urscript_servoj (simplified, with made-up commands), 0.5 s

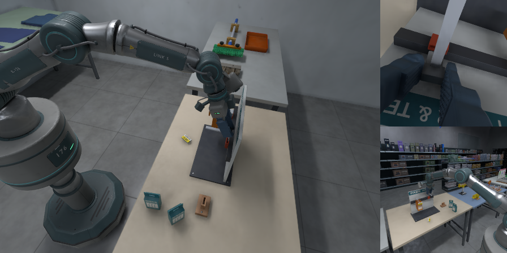R joints -8 56 49 -7 51 15, 862 88 247, 41 -3 -91, 8 100 0, 25. Torso joints 219. Base. Camera 784 -407 761, -9 67 -73, 98 17 4
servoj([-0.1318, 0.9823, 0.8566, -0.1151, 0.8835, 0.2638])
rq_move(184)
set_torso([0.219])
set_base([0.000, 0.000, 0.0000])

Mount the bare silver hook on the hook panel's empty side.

servoj([-0.1146, 0.9784, 0.8988, -0.0468, 0.8364, 0.2134])
rq_move(206)
set_base([0.000, 0.000, 0.0001])
